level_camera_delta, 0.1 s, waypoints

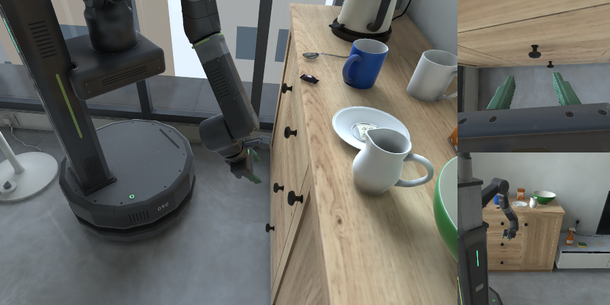R 101 675 631, 50 83 25, 0 28 -96, 58. Camera 1218, 2 69 72, 100 -3 0

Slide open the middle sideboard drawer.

R531555512505510494500
